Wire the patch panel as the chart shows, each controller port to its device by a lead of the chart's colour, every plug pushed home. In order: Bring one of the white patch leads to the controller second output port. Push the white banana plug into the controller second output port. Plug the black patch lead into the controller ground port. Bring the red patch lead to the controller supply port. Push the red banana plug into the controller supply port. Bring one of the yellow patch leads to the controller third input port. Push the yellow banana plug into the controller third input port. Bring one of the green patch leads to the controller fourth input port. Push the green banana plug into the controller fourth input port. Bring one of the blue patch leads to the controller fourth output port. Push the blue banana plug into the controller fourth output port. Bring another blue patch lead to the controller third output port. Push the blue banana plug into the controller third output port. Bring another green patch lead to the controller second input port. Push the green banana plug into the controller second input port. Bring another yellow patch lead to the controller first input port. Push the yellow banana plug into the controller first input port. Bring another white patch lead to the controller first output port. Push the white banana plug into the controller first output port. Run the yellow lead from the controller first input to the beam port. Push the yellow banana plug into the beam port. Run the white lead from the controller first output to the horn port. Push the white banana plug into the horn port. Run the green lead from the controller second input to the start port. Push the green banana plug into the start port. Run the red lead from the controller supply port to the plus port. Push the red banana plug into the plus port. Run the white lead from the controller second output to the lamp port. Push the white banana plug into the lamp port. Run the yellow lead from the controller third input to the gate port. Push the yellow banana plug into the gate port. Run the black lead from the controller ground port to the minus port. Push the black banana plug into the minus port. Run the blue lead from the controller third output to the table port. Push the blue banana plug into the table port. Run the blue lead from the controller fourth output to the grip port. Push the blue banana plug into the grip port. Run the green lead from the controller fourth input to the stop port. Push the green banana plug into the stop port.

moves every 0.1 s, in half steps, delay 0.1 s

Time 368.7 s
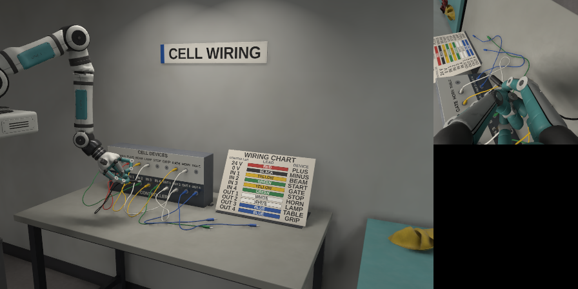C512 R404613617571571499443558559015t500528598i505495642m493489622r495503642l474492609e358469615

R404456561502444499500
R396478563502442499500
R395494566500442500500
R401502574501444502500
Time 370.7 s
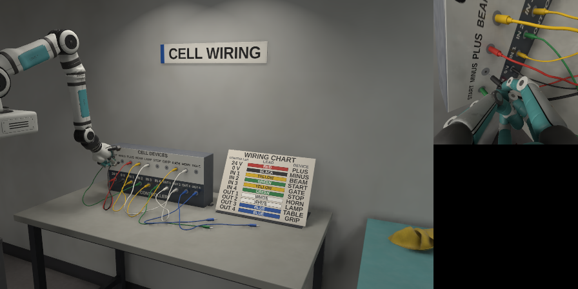C512 R370616686530571564422557474015t500529598i505495642m493489622r495503642l474492609e342472629

hold
R506498505
R507496510
R507498510
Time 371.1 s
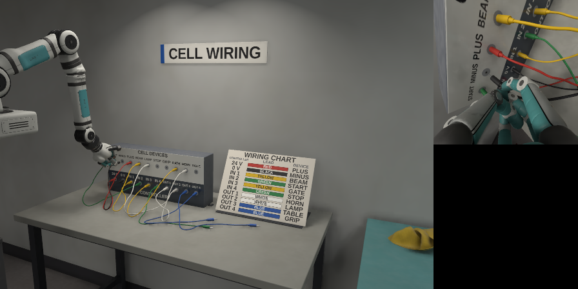C512 R371616687530571564422557474015t500528598i505495642m493489622r495503642l474492609e342472629

R505498509
R504498507
R502498506
R499498504
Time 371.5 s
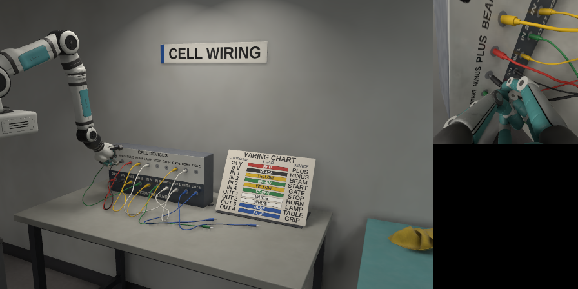C512 R372616690530571564422557474015t500528597i505495642m493489622r495503642l474492609e342473629

R500496506
R504494511r507494494
R507492515r507493493
R509492516i491504493r507492493
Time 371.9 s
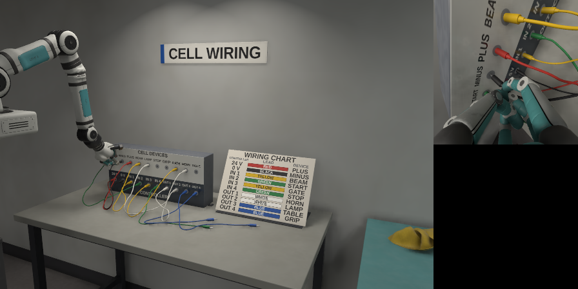C512 R372616692530571564422557473015t500528598i505496642m493489622r496503641l474492609e341473629

R509494516i490504493
R511492515r506491492
R511494515i488503492
R509496514
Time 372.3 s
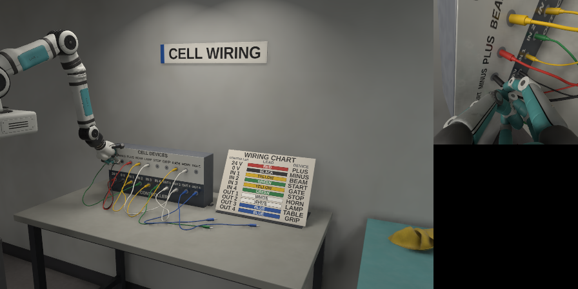C512 R373615693530571564422557473015t500528598i506497642m493489622r497505641l474492609e341473629

R507496515
R509496514
R509496514
hold
